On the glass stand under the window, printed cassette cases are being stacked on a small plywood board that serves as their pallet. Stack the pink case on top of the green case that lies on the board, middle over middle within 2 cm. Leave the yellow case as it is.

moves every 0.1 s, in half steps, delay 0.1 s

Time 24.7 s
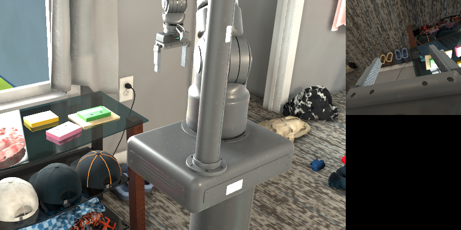C525 R505653670500600500424500436110e521518605

hold
R486504497500506500500
R464512492500516500500
R437522487500526500500
R417530484500532500500
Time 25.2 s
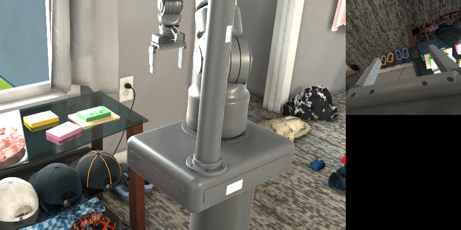C525 R496656668500600500415500447110e516520605

R403534480500534500500
R401536480500534500500
R401538480500534500500
R403538480500534500500
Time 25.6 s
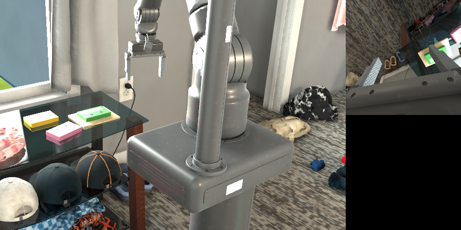C525 R475664663500600499405500470110e500526606

R401538480500534500500
R403540480500534500500
R403544480502534502500
R405544480502534502500
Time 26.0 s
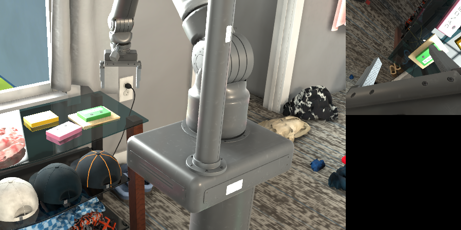C525 R457672660500600500400500492110e484534604

R407546480500534500500
R407548482500534500500
R407552482500534500500
R411554482500534500500
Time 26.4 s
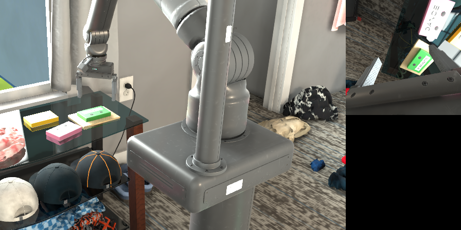C525 R437683656500600499402501518110e469546601

R413558482502534502500
R417562484502534502500
R425562483500534500500
R437556487500534500500
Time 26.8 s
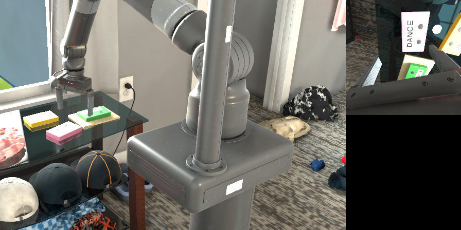C525 R418697652501600499411501545110e456561597

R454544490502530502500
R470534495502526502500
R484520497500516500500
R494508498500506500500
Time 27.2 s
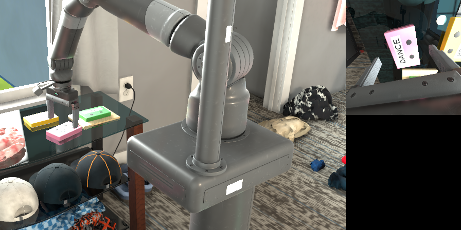C525 R412703651501600500419501558110e451570595

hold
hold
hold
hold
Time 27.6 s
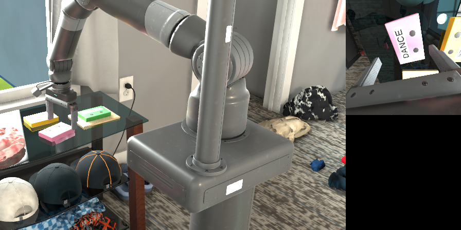C525 R412703651500600500419500558110e450570595

hold
hold
R474496493500498500487
R449498486
